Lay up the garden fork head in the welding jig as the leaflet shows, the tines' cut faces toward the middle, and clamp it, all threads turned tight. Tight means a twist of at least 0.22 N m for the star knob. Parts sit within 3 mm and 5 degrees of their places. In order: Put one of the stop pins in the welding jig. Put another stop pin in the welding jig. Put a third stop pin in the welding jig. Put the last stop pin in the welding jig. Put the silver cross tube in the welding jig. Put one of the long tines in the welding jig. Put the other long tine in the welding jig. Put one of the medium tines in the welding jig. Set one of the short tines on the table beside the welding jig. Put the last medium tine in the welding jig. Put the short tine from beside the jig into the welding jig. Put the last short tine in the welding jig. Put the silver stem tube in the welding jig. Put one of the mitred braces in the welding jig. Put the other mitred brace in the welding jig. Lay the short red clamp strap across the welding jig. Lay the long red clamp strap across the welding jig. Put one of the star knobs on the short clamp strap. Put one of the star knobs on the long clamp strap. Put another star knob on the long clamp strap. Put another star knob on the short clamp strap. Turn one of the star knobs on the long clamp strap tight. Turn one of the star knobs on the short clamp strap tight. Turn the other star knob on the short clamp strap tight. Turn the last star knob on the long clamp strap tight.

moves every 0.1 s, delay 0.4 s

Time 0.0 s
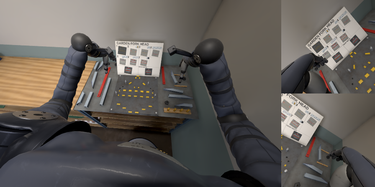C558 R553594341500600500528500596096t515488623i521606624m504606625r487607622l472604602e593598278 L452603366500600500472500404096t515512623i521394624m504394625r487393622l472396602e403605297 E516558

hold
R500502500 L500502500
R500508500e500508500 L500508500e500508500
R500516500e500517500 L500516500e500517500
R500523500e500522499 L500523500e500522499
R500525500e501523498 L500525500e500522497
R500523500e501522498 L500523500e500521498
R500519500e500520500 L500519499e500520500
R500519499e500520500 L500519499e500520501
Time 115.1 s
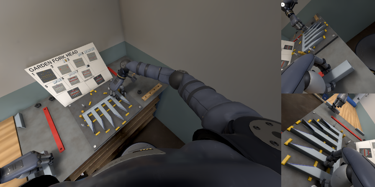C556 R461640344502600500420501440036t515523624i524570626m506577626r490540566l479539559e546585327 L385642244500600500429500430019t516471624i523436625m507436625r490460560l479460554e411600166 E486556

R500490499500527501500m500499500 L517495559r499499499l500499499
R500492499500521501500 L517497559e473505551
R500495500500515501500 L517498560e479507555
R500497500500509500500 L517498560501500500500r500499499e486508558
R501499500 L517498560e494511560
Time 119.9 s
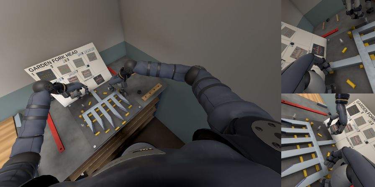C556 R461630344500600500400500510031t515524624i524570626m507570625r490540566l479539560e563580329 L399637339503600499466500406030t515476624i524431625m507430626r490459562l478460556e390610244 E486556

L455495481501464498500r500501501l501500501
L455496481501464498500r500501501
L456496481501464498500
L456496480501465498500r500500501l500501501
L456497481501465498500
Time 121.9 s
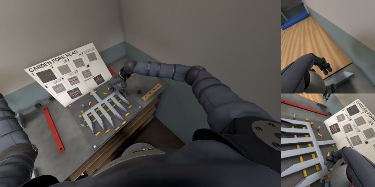C556 R461630344500600500400500510031t515524624i524570626m507570625r490540566l479539560e563580329 L302637298483597519574499567030t515476624i524431625m507430626r490460566l479461560e388606250 E486556

L501501501
hold
hold
L500502500t500503500i500497500m500498499
L500505500
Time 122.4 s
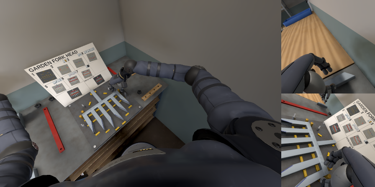C556 R461630344500600500400500510031t515524624i524570626m507570625r490540566l479539560e563580329 L301642298482597519572500570030t515476624i524431625m507430626r490460566l479461560e387605252 E486556

L500506501
L499508501
L499513500
L499517500
L500516500
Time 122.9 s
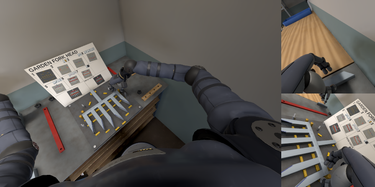C556 R461630344500600500400500510031t515524624i524570626m507570625r490540566l479539560e563580329 L301644298482597519572500570035t515478624i524428625m507428625r490460566l479461560e388605252 E486556

L500512500
hold
hold
hold
L500500500t500495500i500505500m500504500
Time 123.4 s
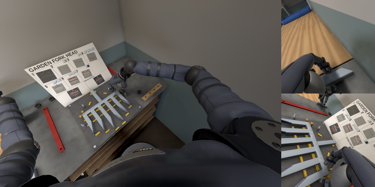C556 R461630344500600500400500510031t515524624i524570626m507570625r490540566l479539560e563580329 L301650298483597519572500570036t515479624i524428625m507428625r490460566l479461560e388605253 E486556

hold
Lt500495500i500505500m500504500
Lt500496500i500505500m500504500
Lt500496500i500505500m500504500
Lt500496500i500505500m500504500
Lt500501500i500500499m500504500
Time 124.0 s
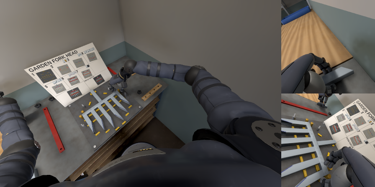C556 R461630344500600500400500510031t515524624i524570626m507570625r490540566l479539560e563580329 L301652298482597519572500570029t515475624i524431625m507431625r490460566l479461560e389605253 E486556

Lt501492498i499504499m499503499r500500499l500500499
Lt502483495i499508498m499506498r500500497l501500497
Lt502475492i498512497m499508496
L501496500t502477492m500509496r500500497l501499497
L501488500i498513496m500510496r500500497l501499497
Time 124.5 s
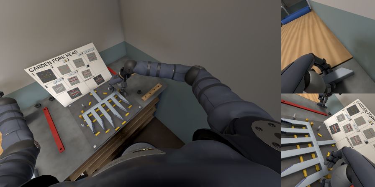C556 R461630344500600500400500510031t515524624i524570626m507570625r490540566l479539560e563580329 L301652298482597519572500570022t515473625i524435626m507435625r490460566l479461560e389605253 E486556

L506480502500506500500
L515475504500517500500r500500497l500500498e503514476
L525479506500526500500l500500498e506519466
L530486508500532500500r500499497l500500498e507519463
L532493509500535500500e507516463
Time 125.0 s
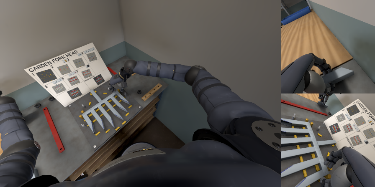C556 R461630344500600500400500510031t515524624i524570626m507570625r490540566l479539560e563580329 L301649299483597519573500569019t515470624i523436626m507436625r490460562l479460555e389605253 E486556

L532496509500535500500r500499498l500499498e505511464
L532496510500535500500e502505466
L533496510501536499500
L533497510501536499500r499499499l500499499
L532497510500535500500
